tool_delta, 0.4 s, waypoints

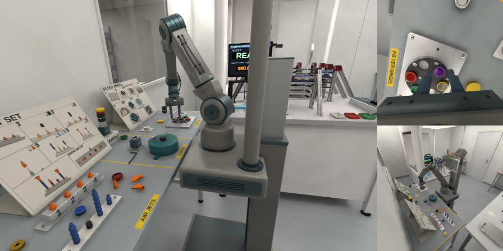R -99 363 1132, 1 100 0, -98 1 -19, 37. Base. Camera 420, -2 35 93, 100 5 0

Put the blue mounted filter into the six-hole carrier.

R632576472500500461500 B500500500
